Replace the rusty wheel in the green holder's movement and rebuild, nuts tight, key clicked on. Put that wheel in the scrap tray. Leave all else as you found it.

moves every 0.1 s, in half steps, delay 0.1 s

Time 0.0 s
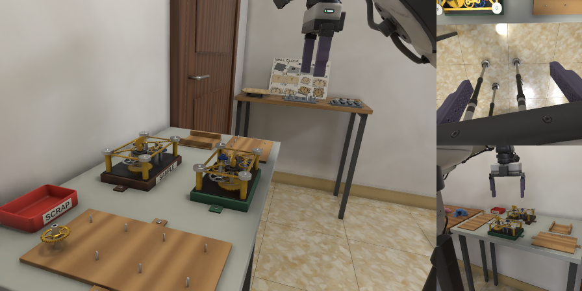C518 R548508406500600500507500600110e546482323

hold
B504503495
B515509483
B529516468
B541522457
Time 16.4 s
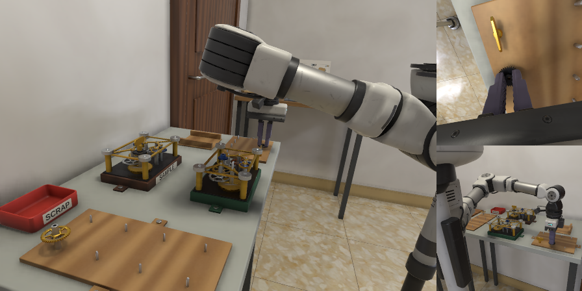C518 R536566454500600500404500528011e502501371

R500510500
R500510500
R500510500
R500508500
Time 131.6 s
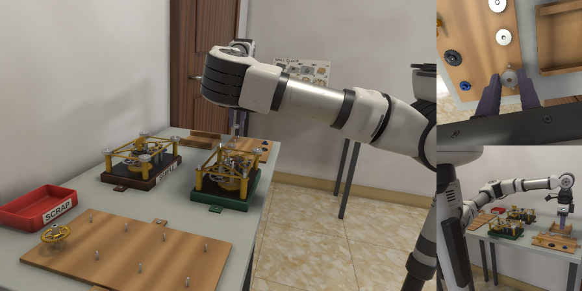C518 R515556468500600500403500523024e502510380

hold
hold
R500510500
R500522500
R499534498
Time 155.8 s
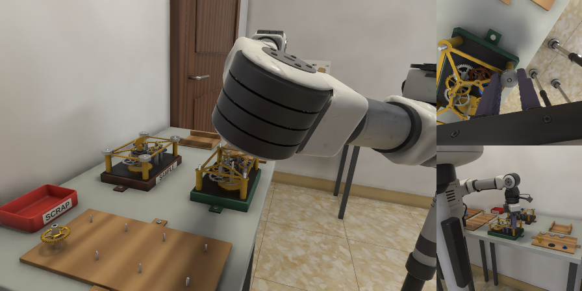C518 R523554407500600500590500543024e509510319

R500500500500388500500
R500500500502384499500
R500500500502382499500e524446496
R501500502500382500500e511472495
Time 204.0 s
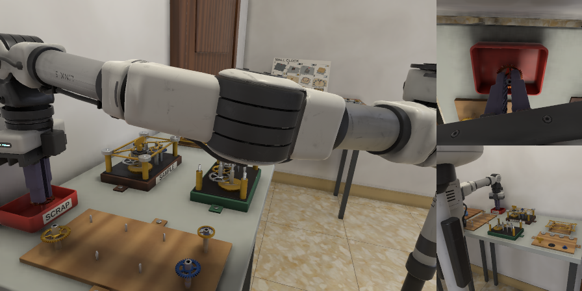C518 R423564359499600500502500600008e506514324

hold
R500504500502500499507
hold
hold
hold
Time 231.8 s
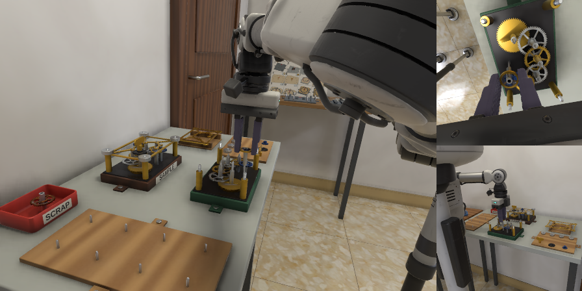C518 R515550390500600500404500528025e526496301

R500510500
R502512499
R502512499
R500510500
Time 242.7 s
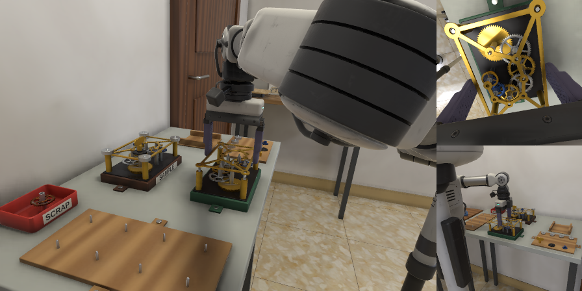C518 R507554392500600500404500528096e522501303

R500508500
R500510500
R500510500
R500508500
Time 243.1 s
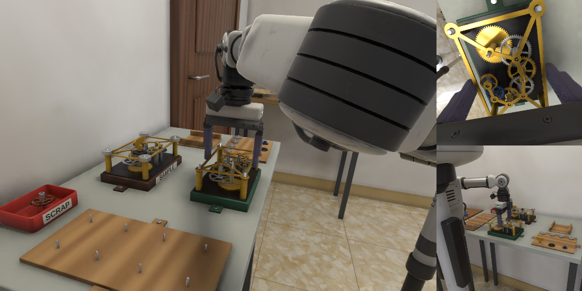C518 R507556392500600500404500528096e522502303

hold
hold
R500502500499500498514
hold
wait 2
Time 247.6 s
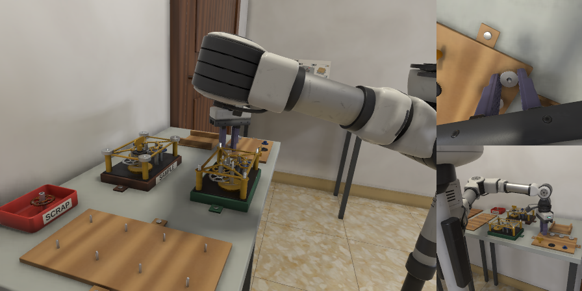C518 R508569445500600500408500461024e501505355

hold
R500500500500500500495
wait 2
R500494500
R500486500
R500476500
R501468497500498500500
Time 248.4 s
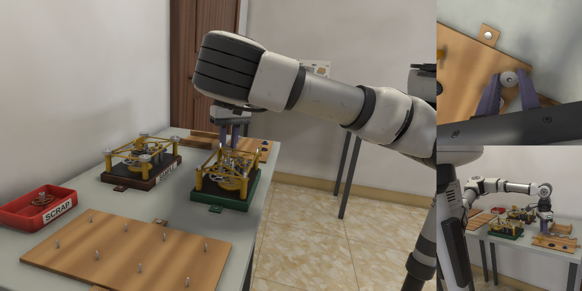C518 R508568445500600500408500461024e501504355

R501458487500488500500
R503452472500474500500
R505448443500456500500
R504452417500438500500e524466418
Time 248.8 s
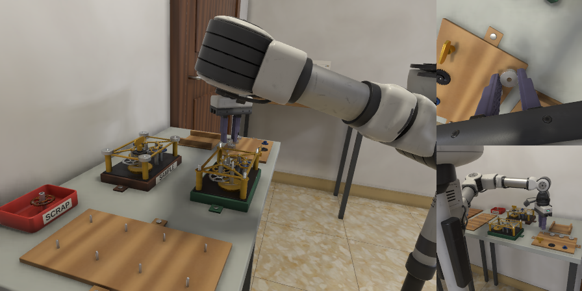C518 R508559442500600500412500452024e503499352

R506460402500424500500e523492405
R507468396499416498500e531494399
R507474393499408498500e543486396
R509478392499404498500e546500396
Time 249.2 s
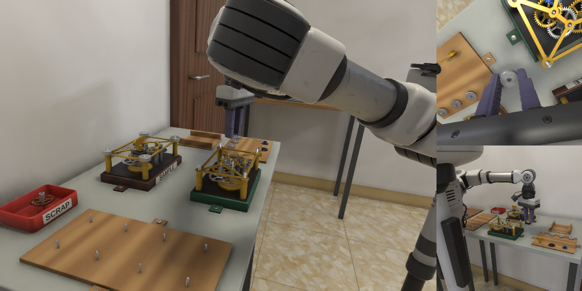C518 R509551422500600501449500414024e508495332

R508484391499404498500e555500395
R506490392499408498500e570488397
R508492391500414500500e584482402
R508494391500420500500
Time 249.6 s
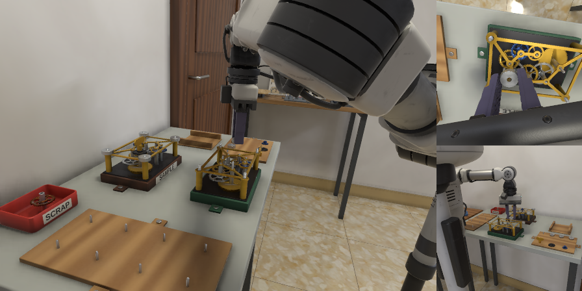C518 R511547399500600500517500401024e521493309

R507500396499434498500
R506506406499450498500
R504512432499472498500
R502516457
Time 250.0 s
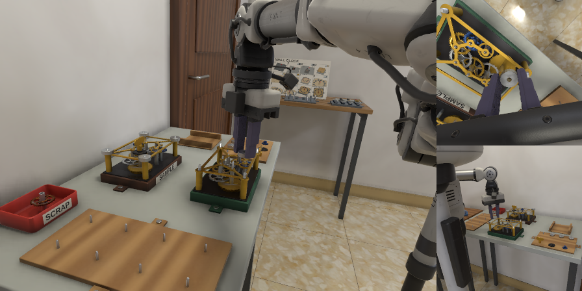C518 R513547377500600500562500422024e540492291

R501512480498498501500
hold
R500500500
hold
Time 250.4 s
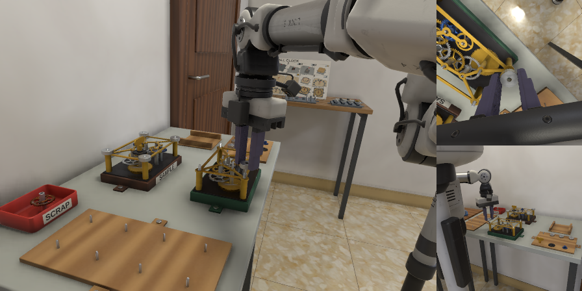C518 R513549371500600500566500425024e545494287

hold
R500502500
R501506502
R501510502
R499512503
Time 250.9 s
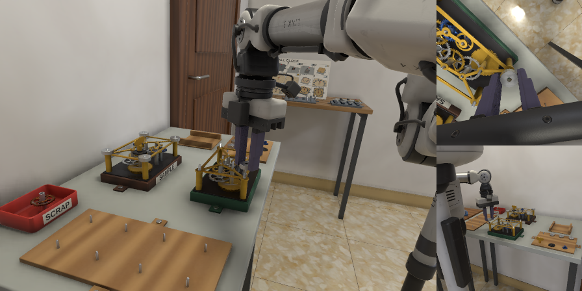C518 R513550371500600500566500425024e545494287

R500512500
R500510500
R500510500
R500512500
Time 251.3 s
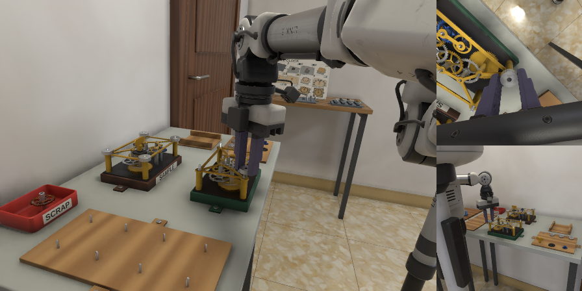C518 R513552372500600500566500425024e544495287

R500514500
R498500501
R500496500
hold
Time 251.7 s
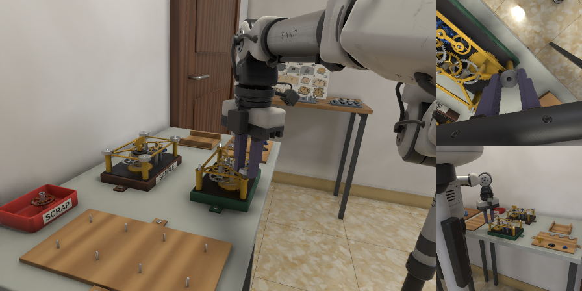C518 R513553372500600500566500425024e544495287

hold
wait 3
R500502500
R500504500
R500506500
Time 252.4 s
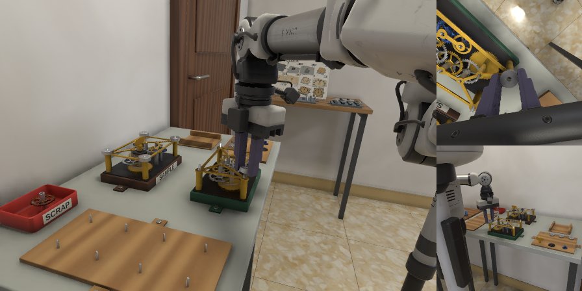C518 R513552372500600500566500425024e544495287

R500506500
R500506500
R500506500
R501506502
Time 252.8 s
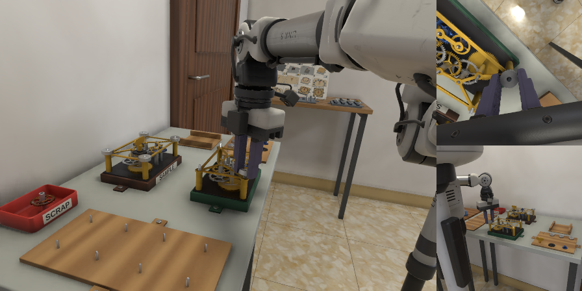C518 R513554371500600500566500425024e544495287

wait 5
R503504501
R502506499
hold
R500506500
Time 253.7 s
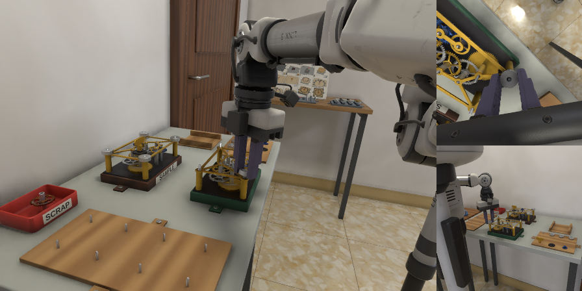C518 R513554371499600500566500425024e544495287

R498506501
hold
R499504503
hold
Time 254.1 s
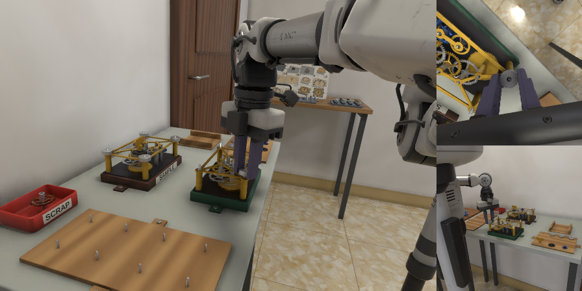C518 R513554371500600500566500425024e544495287

R499506506
R501506504
R502506503
R503504505
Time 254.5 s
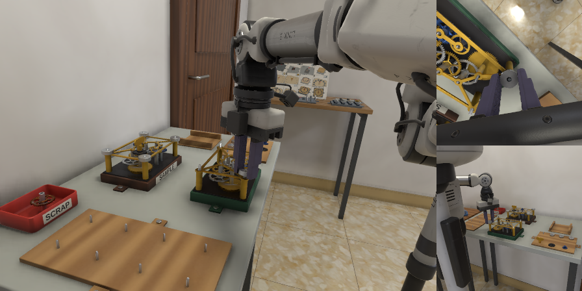C518 R513554371500600499566500425024e544495287

hold
R507506503
hold
R506506501
hold
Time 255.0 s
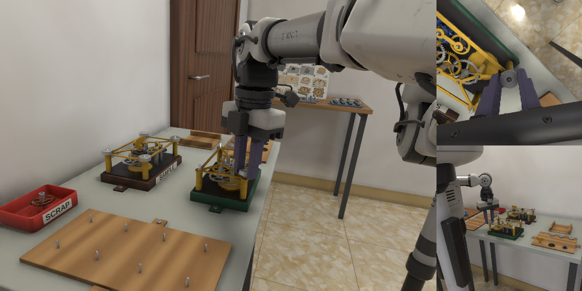C518 R513554371499600499566500425024e544495287

R506506498
hold
R505506497
R502506496
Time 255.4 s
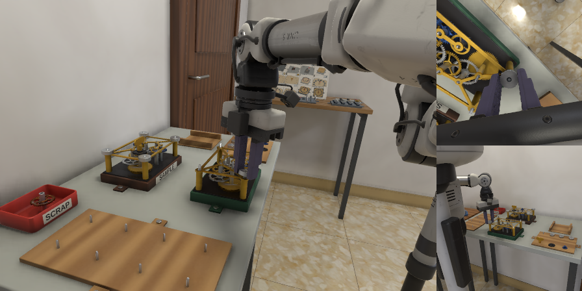C518 R513554371499600500566501425024e545495287

hold
R499506496
hold
R498506497
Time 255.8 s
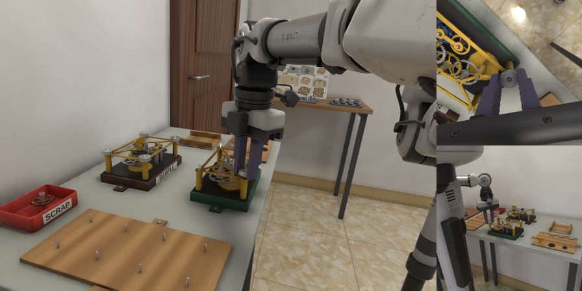C518 R513554371500600501566501424024e545495286

hold
R499504498
R500506500
hold
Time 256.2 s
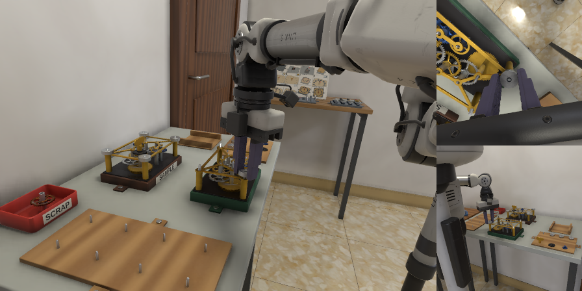C518 R513554371500600500566500425024e544495287

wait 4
R498506501
R495506503
R496506505
hold
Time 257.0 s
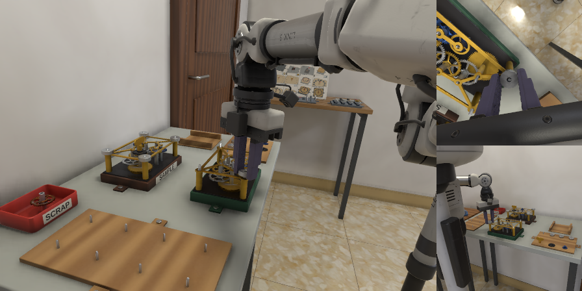C518 R513554371500600500566500425024e544495287

R497504507
R498506508
hold
R500504510
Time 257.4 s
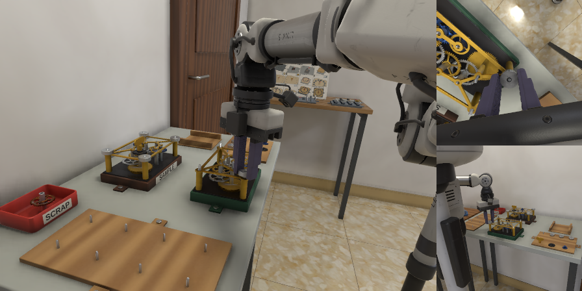C518 R513554371500600499566499425024e543494288

R502504506
R502506503504502499500
R502506499
R501504497502500499500
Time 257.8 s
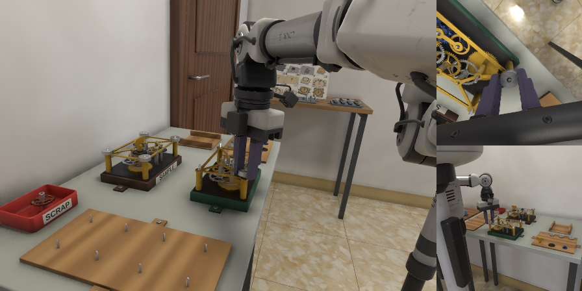C518 R513554371500600499566500425024e544495287

R502506496
R499506496
hold
hold
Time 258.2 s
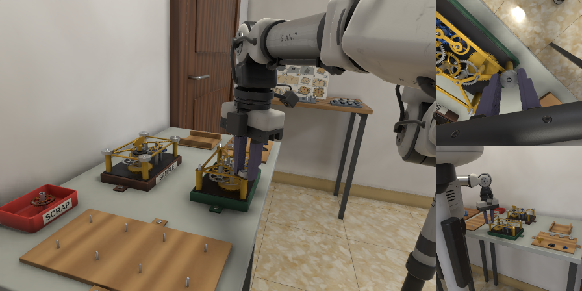C518 R513554371500600501565500424024e545495287

R501504497
hold
R504506495
hold
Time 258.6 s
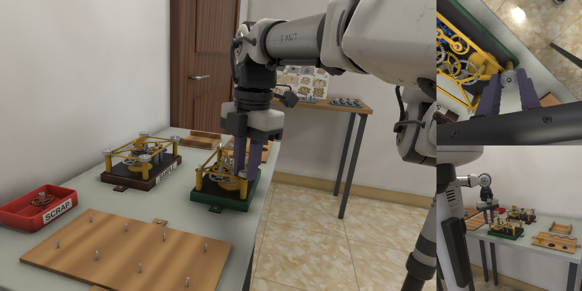C518 R513554371500600501566500424024e545495286

R505506494
R507506493
R508506490
R500500500500500500500
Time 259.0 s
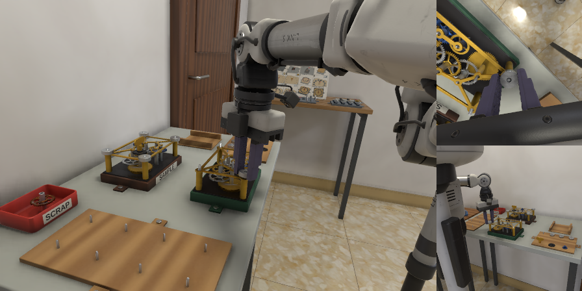C518 R513554371499600501566501425024e545496286

hold
hold
hold
hold
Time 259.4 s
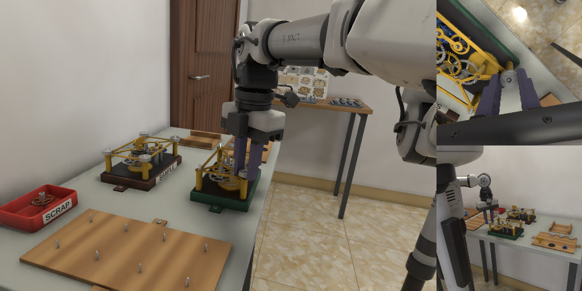C518 R513554371499600501566502425024e545496286

R501500497497546499500
R501500497496594498500
R502500499496614498500
R502500499499614498500
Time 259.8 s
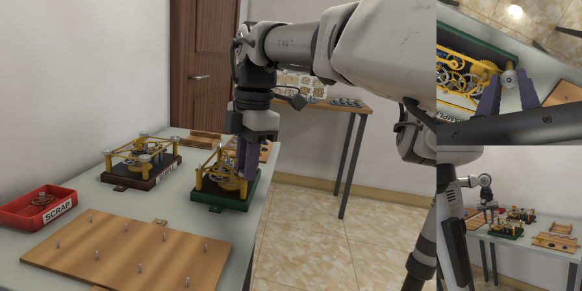C518 R513554371500600500527500404024e543499286

R502500499500614500500e479558497
R502500499500616500500e487536499
R502500499499616498500e493516500
R502500499499614498500e498500501
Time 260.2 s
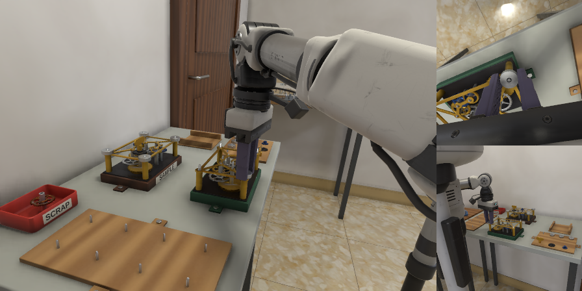C518 R513554371500600500445500416024e539509286

R502500499500614500500e500504500
R502500499500614500500e503494501
R502500499499614498500e498500501
R502500499499614498500e500498500
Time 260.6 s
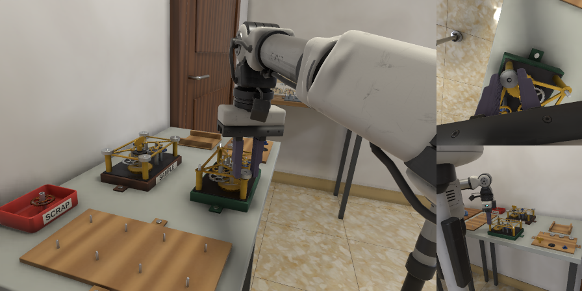C518 R513554371500600500401500485024e538509286

R502500499499614498500e499504498
R502500499500614500500e503498498
R502500499499614498500e500498500
R502500499499614498500e500498500
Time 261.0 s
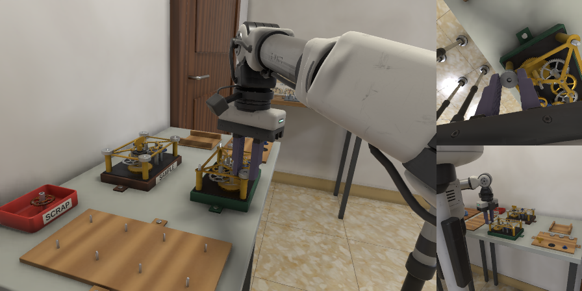C518 R513554371500600500423500564024e538510286

R502500499499616498500e499504498
R502500499501614497500e502498499
R502500499499614498500e500498500
R502500499500614500500e503498498
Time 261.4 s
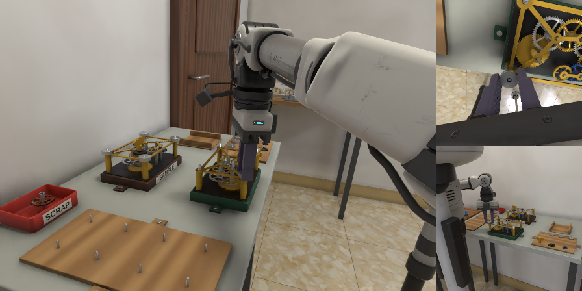C518 R513554371500600500498500600024e538510286

R502500499500614500500e500504500
R502500499499606498510
R502500499499568498506
hold
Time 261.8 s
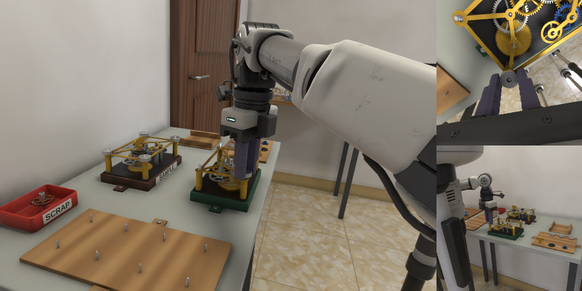C518 R513554371500600500569500572024e537512286

hold
R502500499500500500500
hold
R500500500500492500500
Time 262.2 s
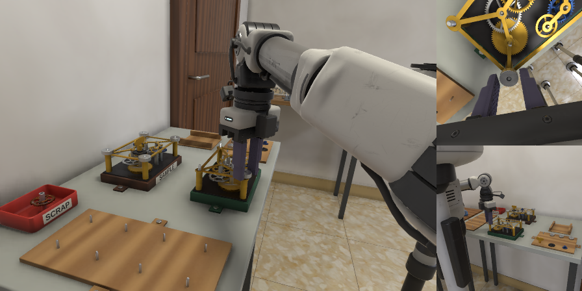C518 R513554371500600500573500569030e537513286

R500500500500450500500e510470500
R500500500500404500500
R500500500498384501500
R500500500500380500500
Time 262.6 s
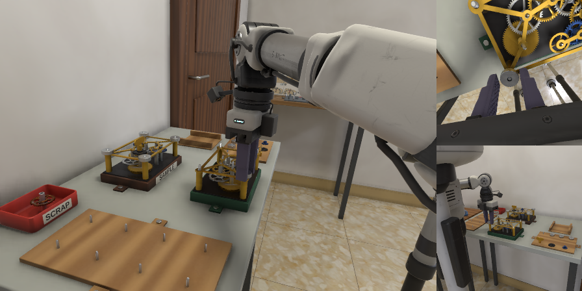C518 R513554371500600500533500594030e539508286

R500500500500380500500e524442503
R500498500500380500500
R500498500500380500500e512472504
R500500500501378502500e506494498
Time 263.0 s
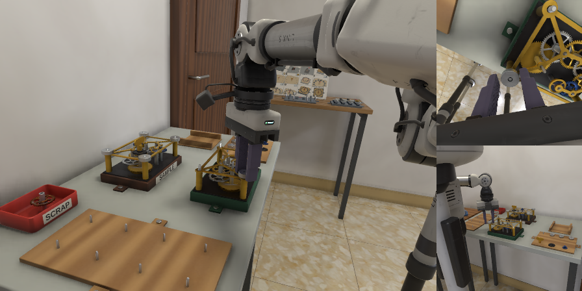C518 R513554371501600499448501585030e544496287

R500500500501378502500e502500499
R500500500500380500500e500500500
R500500500500380500500e500500500
R500500500500380500500e499506498
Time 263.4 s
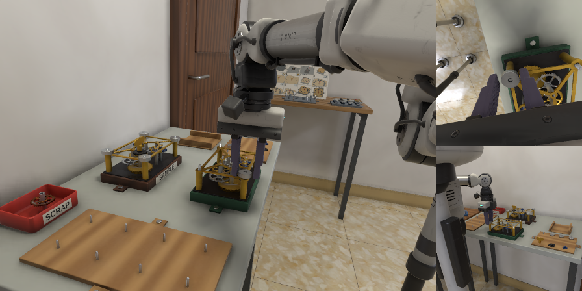C518 R513554371501600500401501512030e544495287

R500500500500380500500e499504498
R500500500500380500500e501498502
R500500500498380501500e500498500
R500500500498378501500e503492501
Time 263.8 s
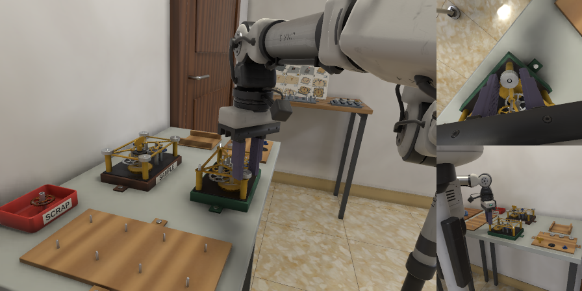C518 R513554371501600500428500430030e544495287

R500500500501378502500e502500499
R500498500501380502500e498512497
R500500500500380500500e500500500
R500500500500380500500e498502501
